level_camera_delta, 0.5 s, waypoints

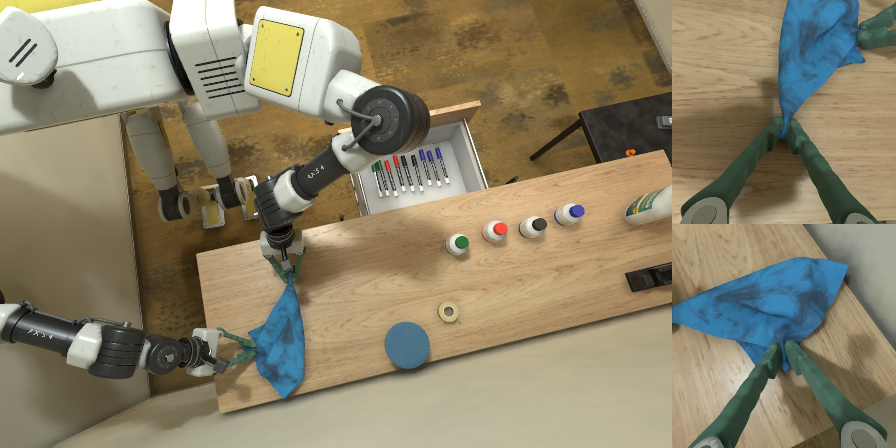R -221 997 -106, 57 82 -5, -9 0 -100, 4. L -121 995 81, 5 85 -53, -100 0 -9, 4. Camera 1238, 0 98 22, 100 0 0

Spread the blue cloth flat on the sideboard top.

R498440492500500499501 L516442474498515501497
